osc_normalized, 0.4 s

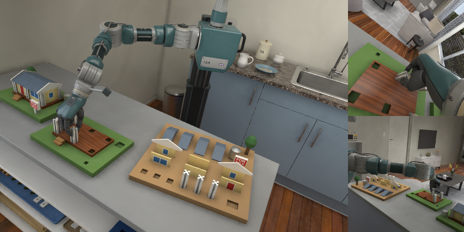R 564 -548 943, -1 1 -100, 85 -53 -1, 7, tips 15 30 124, 15 60 125, 6 44 71, -9 41 63, -21 39 57. Base. Camera 1323 -265 1538, -85 9 -53, 1 99 15

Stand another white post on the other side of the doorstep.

[0.002, -0.004, -0.009, 0.000, 0.000, 0.000, 0.87, 0.000, -0.017, 0.003, 0.001, 0.014, 0.004, 0.000, 0.000, 0.000, 0.000, 0.000, 0.000, 0.000, 0.000, 0.000, 0.000, 0.000, 0.000]
